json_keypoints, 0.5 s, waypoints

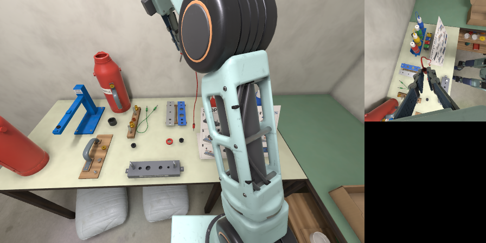R 558 141 579, 19 -36 -91, -88 -48 1, 12. Base. Head 0 47. Camera 0 135 781, 68 0 -73, 0 -100 0
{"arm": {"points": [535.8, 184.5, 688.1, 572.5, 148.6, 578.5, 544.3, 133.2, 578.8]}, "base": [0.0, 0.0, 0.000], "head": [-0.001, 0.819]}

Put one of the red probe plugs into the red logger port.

{"arm": {"points": [613.2, 170.2, 645.9, 666.8, 126.3, 547.5, 652.2, 112.6, 547.6]}, "base": [0.0, -0.1, 0.000]}
